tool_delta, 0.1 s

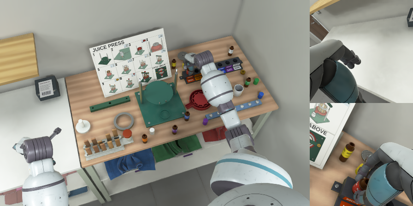R 189 1345 1087, -1 100 0, -23 -1 97, 18, tips 21 39 153, 33 78 154, 9 77 154. L -511 1115 448, 0 100 0, 91 0 -41, 119, tips 21 13 152, 30 -130 154, 6 -130 154. Base. Camera 1406, -1 84 54, 100 1 0

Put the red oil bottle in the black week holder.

R500500501500500500486t501500500i500499500m500499500 L500500500t500500500 B500500500
